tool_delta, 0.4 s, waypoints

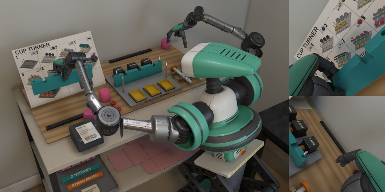R 175 872 1630, 0 100 0, -83 -1 56, 95, tips 14 -8 124, 24 102 125, 7 102 126, -10 40 66, -21 40 59. L -400 880 1312, -33 94 3, 51 21 -84, 16, tips 15 -31 125, 24 -61 126, 6 -62 125, -10 -41 57, -21 -40 52. Base. Camera 1064, 0 61 80, 100 1 0

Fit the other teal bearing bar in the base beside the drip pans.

R500499500500500500499t500500500i500500500m500500500r500500500l500500499 L573510446500500500485t501485496i499507498m500507497r500498499l500499499 B500500500
